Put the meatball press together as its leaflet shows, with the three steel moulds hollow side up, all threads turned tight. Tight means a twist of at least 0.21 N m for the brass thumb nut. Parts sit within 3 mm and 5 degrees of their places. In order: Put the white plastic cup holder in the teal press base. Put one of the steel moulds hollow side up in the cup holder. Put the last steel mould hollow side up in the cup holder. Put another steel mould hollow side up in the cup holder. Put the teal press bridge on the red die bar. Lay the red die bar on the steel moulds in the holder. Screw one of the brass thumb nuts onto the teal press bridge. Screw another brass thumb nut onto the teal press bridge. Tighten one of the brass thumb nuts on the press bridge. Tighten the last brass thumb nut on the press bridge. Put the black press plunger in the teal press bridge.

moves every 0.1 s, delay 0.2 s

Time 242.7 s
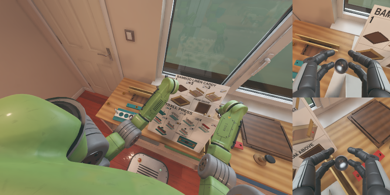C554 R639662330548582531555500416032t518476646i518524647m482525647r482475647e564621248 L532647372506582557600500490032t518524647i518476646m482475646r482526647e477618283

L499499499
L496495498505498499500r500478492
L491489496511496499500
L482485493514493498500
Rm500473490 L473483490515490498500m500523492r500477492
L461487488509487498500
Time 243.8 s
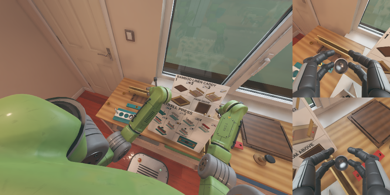C554 R639662330548582531555500416032t518476646i518524647m482525647r482475647e565621248 L507640366489571570598496518032t518524647i518476646m482475646r482526647e463623268

Rr500528489e500499500 L443500485496482501500e489502489
L443500485497482501500r500476491
L445504486497481501500
L450509487497482501500
L458518489497483500500
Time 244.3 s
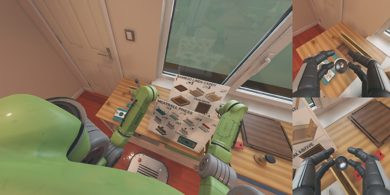C554 R639661330548582531555500416032t518476646i518524647m482525647r482475646e565620248 L475640358468575558586498550032t518524647i518476646m482475647r482525647e457622261

Rm500472489 L467525491498485499500m500525492r500475491
L475529493498487498500
L481529495498489498500
L484529496498490498500
L485530495498491498500
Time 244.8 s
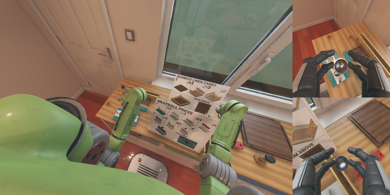C554 R639661330548582531555500416032t518476646i518524647m482525647r482475646e565620248 L459651354457577547573499569032t518524647i518476646m482475647r482525647e455625257

L485530495498491498500
L486529496498491498500m500526491
L486528496498490498500
L485528496499490498500r500474491
L485529496499491499500
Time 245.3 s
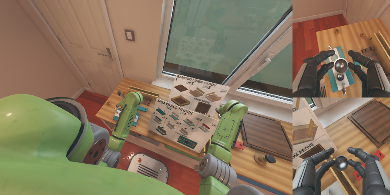C554 R639661330548582531555500416032t518476646i518524647m482525647r482475646e565620248 L452666352453581536560499580032t518524647i518476646m482475647r482525647e456629258

L485530495499491499500
Rr500529489 L486528496499491499500m500526490
Rm500471489 L487527496499491499500
L489521497500493499500r500474490
L492515497500494500500
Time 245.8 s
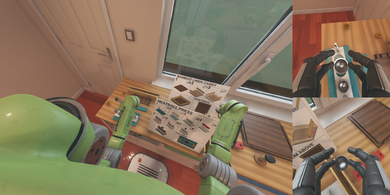C554 R639661330548582531555500416032t518476646i518524647m482525647r482475647e565620248 L444681350449582526545500589032t518524647i518476646m482475647r482525647e457633259

L496508498m500527490
L498503499500499500500r500473490
hold
Rm500471488
L500499499
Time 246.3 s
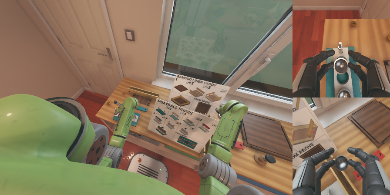C554 R639661330548582531555500416032t518476646i518524647m482525647r482475647e565620248 L441687349448583522539500592032t518524647i518476646m482475647r482525647e457634260

hold
L500499499
hold
Lr500472490
Lm500527489
hold
L496502501501500500500m500528489
Rm500470488 L492506504502501500500
Rr500530488 L493509504r500472489
L497509501
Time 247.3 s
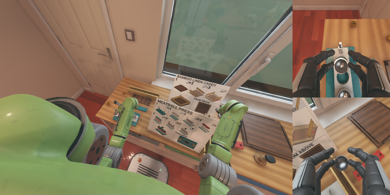C554 R639661330548582531555500416032t518476646i518524647m482525647r482475647e565620248 L441688350448582523539500592032t518524647i518476646m482475647r482525647e457635260

L499508499r500471489
L500508499
L500508499
L500509499
L499507499
